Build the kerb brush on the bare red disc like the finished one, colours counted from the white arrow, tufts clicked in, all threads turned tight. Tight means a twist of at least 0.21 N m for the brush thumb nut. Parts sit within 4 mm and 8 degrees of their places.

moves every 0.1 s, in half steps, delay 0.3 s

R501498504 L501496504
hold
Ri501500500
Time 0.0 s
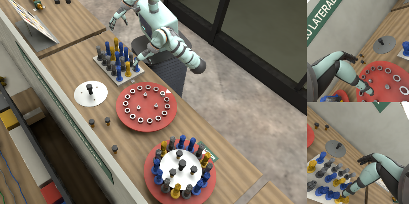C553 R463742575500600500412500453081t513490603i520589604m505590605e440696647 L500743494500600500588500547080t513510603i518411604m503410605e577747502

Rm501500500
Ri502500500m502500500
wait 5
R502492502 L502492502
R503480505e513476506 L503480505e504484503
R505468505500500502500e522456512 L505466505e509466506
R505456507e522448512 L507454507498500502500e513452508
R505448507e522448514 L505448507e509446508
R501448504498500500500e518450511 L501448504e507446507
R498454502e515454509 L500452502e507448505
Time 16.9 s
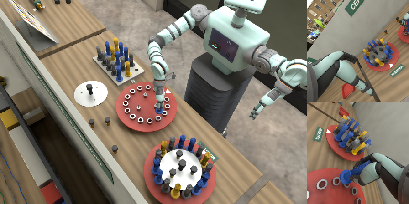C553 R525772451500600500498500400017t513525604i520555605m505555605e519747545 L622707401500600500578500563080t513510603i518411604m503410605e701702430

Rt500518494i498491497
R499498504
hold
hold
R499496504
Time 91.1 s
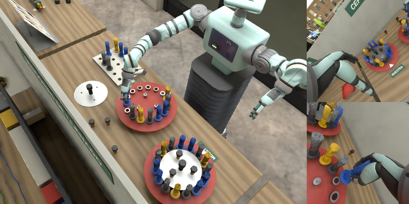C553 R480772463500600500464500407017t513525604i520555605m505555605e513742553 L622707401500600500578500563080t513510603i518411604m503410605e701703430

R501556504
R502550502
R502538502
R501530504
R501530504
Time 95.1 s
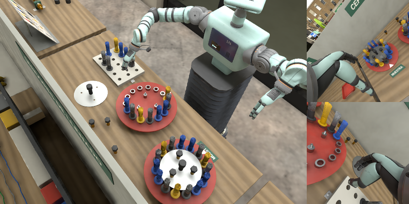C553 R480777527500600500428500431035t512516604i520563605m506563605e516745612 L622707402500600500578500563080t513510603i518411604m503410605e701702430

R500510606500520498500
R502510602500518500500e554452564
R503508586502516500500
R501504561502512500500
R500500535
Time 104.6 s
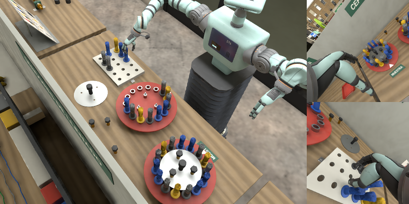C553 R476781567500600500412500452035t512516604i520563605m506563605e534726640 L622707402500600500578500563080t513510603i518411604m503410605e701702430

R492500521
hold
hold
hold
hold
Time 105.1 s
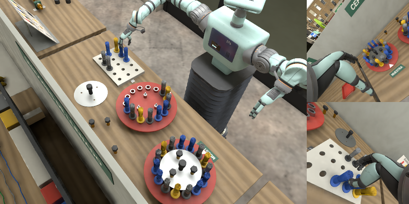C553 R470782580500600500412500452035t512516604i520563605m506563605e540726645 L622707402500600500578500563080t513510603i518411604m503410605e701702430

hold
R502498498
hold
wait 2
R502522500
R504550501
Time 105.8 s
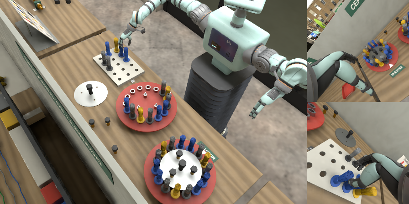C553 R470782579500600500412500452035t512516604i520563605m506563605e540726645 L622707402500600500578500563080t513510603i518411604m503410605e701702430

R502570500
R502576502t500502500i500498500m500497500
R502562500t500508500i500492500m500492500
R502544500t500511500i500489500m500488500
R502520500t500502500i500499500m500499500
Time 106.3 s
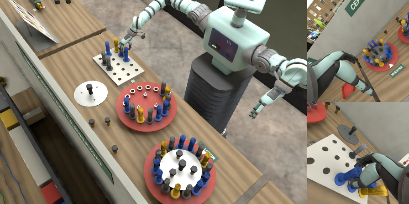C553 R471795579500600500412500452035t512516604i520563605m506563605e539732644 L622707402500600500578500563080t513510603i518411604m503410605e701702430

R502502500t501508498i500498499m499497498
Rt502515495i499495498m499495497
R500494500t502519494i499491498m499491497
R500472500i499491498m500491497
R502444500i499490497
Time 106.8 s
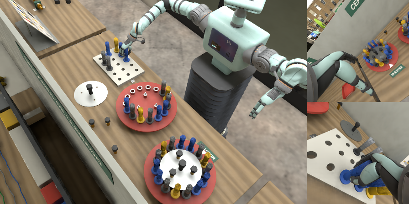C553 R471803579500600500412500452020t513524604i520556605m505556604e540740642 L622707402500600500578500563080t513510603i518411604m503410605e701702430

R502418502m500491497e498444510
R503404496500498500500e497432508
R504418476500496500500
R505444450
R503466423500496500500
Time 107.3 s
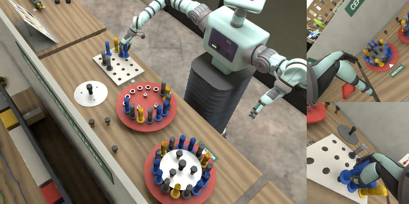C553 R471787579500600500413500451017t513525604i520555605m505555605e540728644 L622707402500600500578500563080t513510603i518411604m503410605e701702430

R505482403500496500500e449522454
R504488395500496500500e447552444
R505488393498494500500
R507486394498494500500
R511486394498494500500
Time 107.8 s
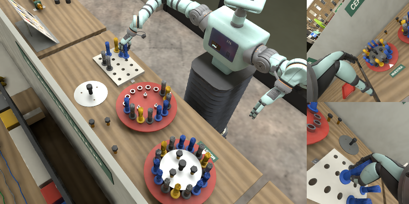C553 R472779561500600501414500449017t513525604i520555605m505555605e531726637 L622707402500600500578500563080t513510603i518411604m503410605e701702430

R509484394500494502500
R507486394500494502500
R509486394498494500500
R508486396498494500500
R508488398
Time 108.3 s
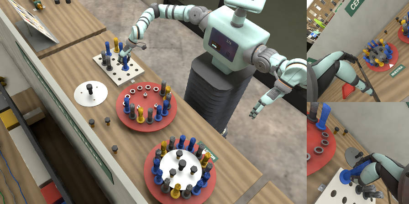C553 R473777531500600501417500444017t513525604i520555605m505555605e517740617 L622707402500600500578500563080t513510603i518411604m503410605e701702430

R508488398498496502500
R508488396498494502500
R508488398500494502500
R506488399498496500500
R506488408498496500500
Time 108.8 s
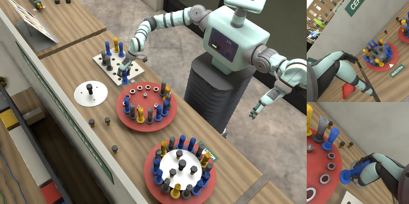C553 R475774501500600500420501440017t513525604i520555605m505555605e510745589 L622707402500600500578500563080t513510603i518411604m503410605e701702430

R504490432498496502500
R503494458
R501496484
R500496500
hold
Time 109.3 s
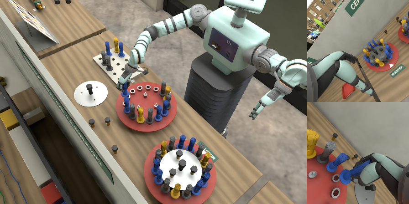C553 R477772476500600501422500437017t513525604i520555605m505555605e511743562 L622707401500600500578500563080t513510603i518411604m503410605e701702430

Rt500517495
hold
hold
R499498504
hold
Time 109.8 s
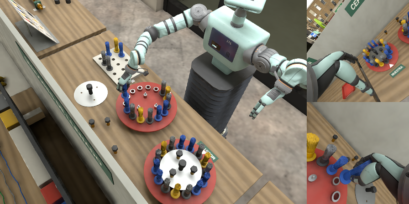C553 R477772476500600500422500437017t512525604i520555605m505555605e511743562 L622707402500600500578500563080t513510603i518411604m503410605e701702430

hold
hold
R499524506
R501550506
R501558504
R499554504t503517494
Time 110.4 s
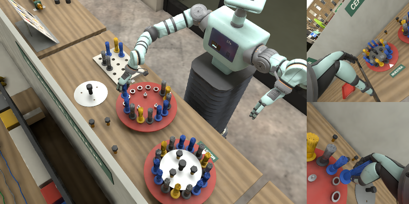C553 R476772476500600500422500437017t511525604i520555605m505555605e511744562 L622707402500600500578500563080t513510603i518411604m503410605e701702430

R499544504
R501536504
R504532503
R502530500
R502528502
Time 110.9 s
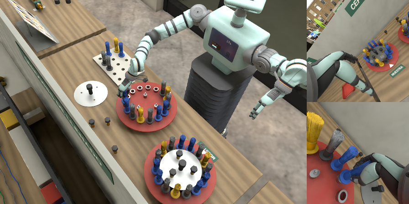C553 R476786476500600500422500437017t512525604i520555605m505555605e513750563 L622707401500600500578500563080t513510603i518411604m503410605e701702430

R501532504
R499530504
R499524504
R500508502
R500490502
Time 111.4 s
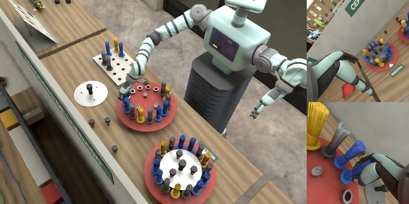C553 R477792476499600499422498437017t512525604i520554604m505555604e515753563 L623707402499600500578501563080t513510603i518411604m503410605e701702430

R500488502
hold
R501490504t502519493i499493498m500493497
hold
Rt502514496i499495499m500494498
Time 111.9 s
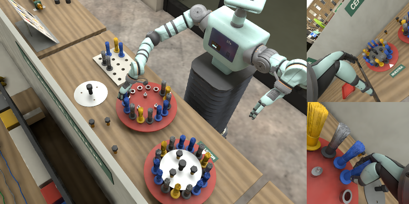C553 R476791476500600500422500437017t512524604i520554604m505554605e515752563 L621707401500600500578500563080t513510603i518411604m503410605e701702430

R500496502t500504499i499498499m500498499
R500500502t500499500i500500499m500501500
Rt500499500i500501500
R501496504t500498500i500502500m500502500
R502476502t500498500i500502500m500503500
R499450504t500494500i500506500m500506500
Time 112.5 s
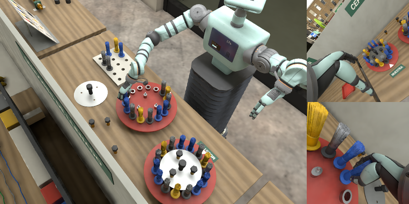C553 R476791476500600500422500437020t512523604i520555604m505556605e515752563 L622707402500600500578500563080t513510603i518411604m503410605e701702430

R501430508t500494500i500506501m500506500
R499424516
R495444542t501497500
R492472568
R490492590
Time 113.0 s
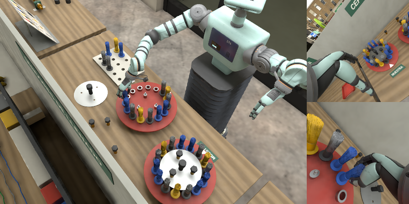C553 R476780477500600500422500437032t512517604i521562605m505562605e512747564 L622707401500600500578500563080t513510603i518411604m503410605e701702430

R488502603i499498500
R485506607
R485506607
R485506605
R487506605
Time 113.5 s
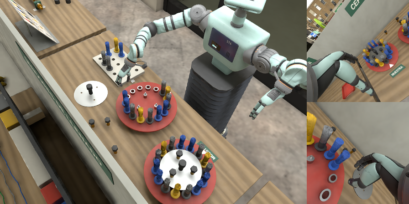C553 R474775495499600500422499437035t513516604i520563605m505563605e510747581 L622707402500600500578500563080t513510603i518411604m503410605e701702430

R488506603
R488506603
R487506605
R485506605
R486504603
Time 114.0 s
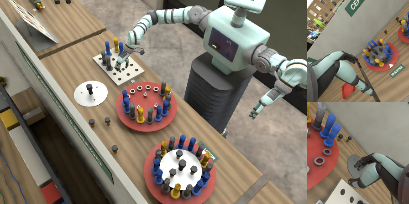C553 R470777523499600499422499437035t513515604i520563606m505563605e514744608 L622707402500600500578500563080t513510603i518411604m503410605e701702430

R488504603
R488506603
R488506603
R488504603e537462543
R488504603e536472537
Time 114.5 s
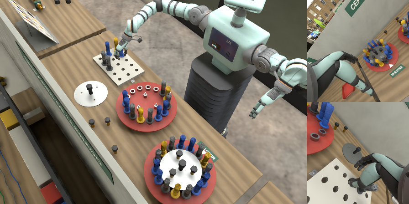C553 R466780552500600499422499437035t513515604i520563606m505563605e524734629 L622707402500600500578500563080t513510603i518411604m503410605e701702430

R488506600e535482533
R490504594e534496528
R492504570
R494500546
R498500522
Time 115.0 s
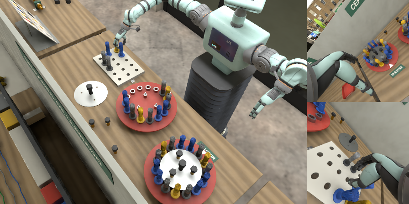C553 R462782583500600499422499437035t513515604i520563606m505563605e537725643 L622707402500600500578500563080t513510603i518411604m503410605e701702430

R501498506
hold
hold
hold
hold
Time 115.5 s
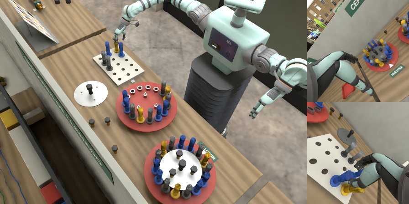C553 R461783591500600500422500437035t513515604i520563606m505563605e539726644 L622707402500600500578500563080t513510603i518411604m503410605e701702430

hold
R504496499
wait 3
R502524500
R502552500
R502568500
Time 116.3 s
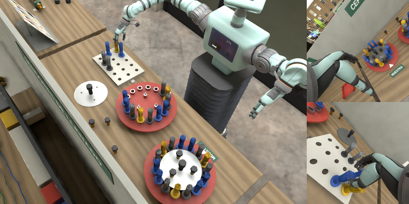C553 R461782591500600500422500437035t513515604i520563606m505563605e539726644 L622707402500600500578500563080t513510603i518411604m503410605e701702430

R502576502t500502500i500497500m500497500
R502564500t500508500i500491500m500492500
R502542500t500511500i500489500m500488500
R502520500t500510501i500494500m500495500
Rt500500501m500495500
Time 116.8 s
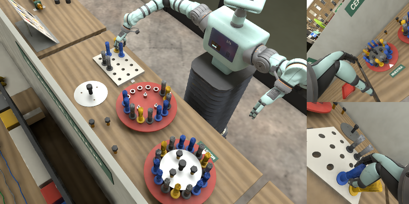C553 R461799591500600500422500437033t513516604i520561606m505562605e539736643 L622707402500600500578500563080t513510603i518411604m503410605e701702430

Rt500505498i499496498m500497498
R502494502t501513495i499492497m500494497
R502472502t502520493i499490497m500492496
R500444500
R502418500500498500500t501516495m500492497
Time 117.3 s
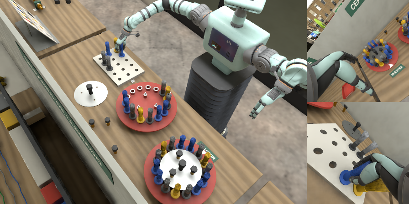C553 R461803591500600500422500437019t513522605i520553605m505554605e539740642 L622707402500600500578500563080t513510603i518411604m503410605e701702430

R507402495500494500500t502518494i498490497m500491497
R518418479500488500500t502519494
R530444459500484500500
R546466437500480500500
R557482421500476498500
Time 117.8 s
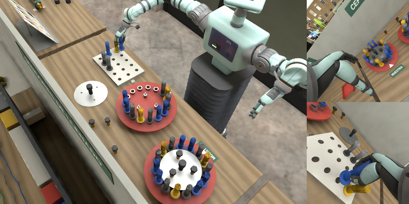C553 R462785590500600500424500435017t513524604i520553605m506554605e539729644 L622707402500600500578500563080t513510603i518411604m503410605e701702430

R562488414500476498500
R564488412500476500500
R564488412498474500500e477498482
R564488412498474500500e472506477
R562488412498474500500e468516472 Le502500500
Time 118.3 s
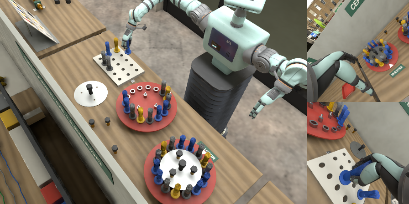C553 R476779570500600501439501421017t513524604i520553605m506554605e537721643 L622707402500600500578500563080t513510603i518411604m503410605e701702430

R562488412498474500500e467530470
R564488412498474498500e462542461
R564488412498476498500e460550452
R563486410498476500500e459550446
R562488412498474500500e457550431
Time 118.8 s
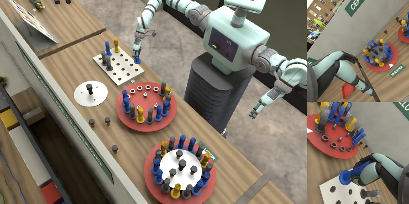C553 R493776546499600501460500409017t513524604i520553605m506554605e530723636 L622707402500600500578500563080t513510603i518411604m503410605e701702430

R564488412498474500500e460548428
R564488414498476500500e462544418
R562486415500476500500t503517494i498491497e465536413
R558488423500476500500t503519494i498490497m499490496
R545490443498482500500
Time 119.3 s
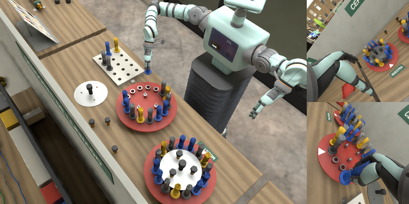C553 R510774522500600500482500402017t513524604i520553605m506554605e518737620 L622707402500600500578500563080t513510603i518411604m503410605e701702430

R529492464498490500500
R515494484t502516495i499491497m500492497
R505496497498498500500t501513496i499493498m500494498
hold
R499498504
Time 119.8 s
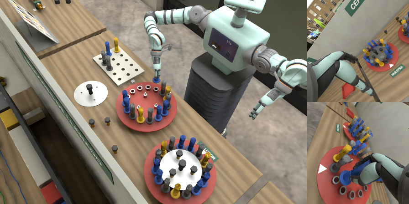C553 R522772505499600500498500400017t514524604i520553606m505553605e511743599 L622707401500600500578500563080t513510603i518411604m503410605e701702430

hold
hold
R499498504
hold
hold
hold
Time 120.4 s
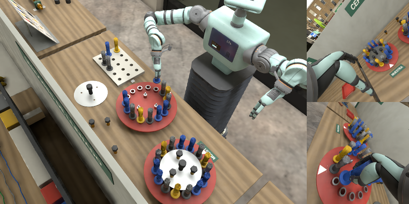C553 R522772505500600500499500400017t514524604i520553606m505554605e511744599 L622707402500600500578500563080t513510603i518411604m503410605e701702430

R502524500
R500550498
R500558498
R502554500500500500500t501515495i498491497m500492497
R502544502t501513496i498492497m500493497
R501536504
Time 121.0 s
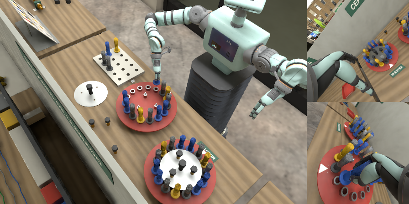C553 R522779505500600500499500400017t514524604i520553606m505554605e514749600 L622707402500600500578500563080t513510603i518411604m503410605e701702430

R503530505i499493498e513526504
R503530507m500494498
R501528506
R499530504t501515496m500494498
R499530504t501516495i498491497m500492497
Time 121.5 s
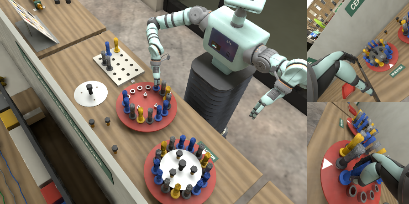C553 R522791505500600500499500400017t513523604i520553605m505553605e517756601 L622707402500600500578500563080t513510603i518411604m503410605e701702430

R499524506t501518495i498491497m500492497
R499506504t502519494i498490497m500491497
R499490504
R499488504
R499488504t501515496i499491497m499492497
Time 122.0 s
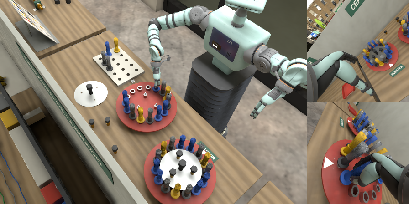C553 R522792505499600499498499400017t513523604i520552605m505553605e518757601 L623707402499600500578501563080t513510603i518411604m503410605e701702430

Rt501518494i499490496m499491496
Ri498489496m499490495
Rt501514496i498492497m500492497
R500494502t500505499i499497499m500497499
R500498502t500499500i500501500m500501500
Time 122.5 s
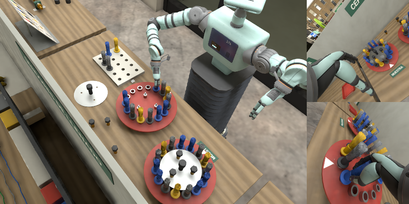C553 R522791505500600500499500400017t514524604i521552605m505554605e517756601 L622707401500600500578500563080t513510603i518411604m503410605e701702430

R499500504t500499500i500501500m500502500
R499496504t500498500i500502500m500502500
R500474502t500498500i500502500m500502500
R500448502t500495500i500507500m500506500
R497430506500506500500t500493500i499509500m500507500
R490426510500512500500t500495500i499506500
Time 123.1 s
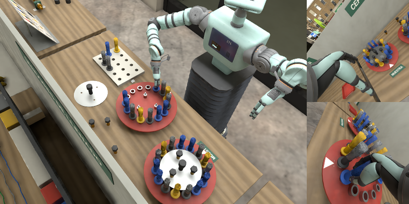C553 R522791505500600500499500400021t513522604i521555606m505556606e517756601 L622707402500600500578500563080t513510603i518411604m503410605e701702430

R467448525500518498500e493466519
R444474539500522498500
R426494552500528500500
R416504560500532502500
R414508562500532500500
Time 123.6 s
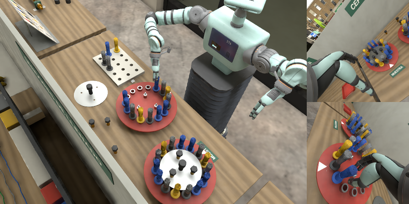C553 R518776508500600500490500400036t513515604i520565606m505563606e513745603 L622707401500600500578500563080t513510603i518411604m503410605e701702430

R414508560500532500500t499500500
R415506558500532502500
R415506558502532502500e514492527
R412506560502532500500
R412508560500534500500
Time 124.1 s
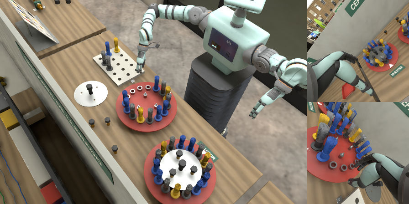C553 R496777523501600500462500407036t513515604i520564606m505563606e517739617 L622707402500600500578500563080t513510603i518411604m503410605e701702430

R414508560500534502500
R414506560502532502500
R414506560502532502500
R415506558500532502500
R417506556500532502500
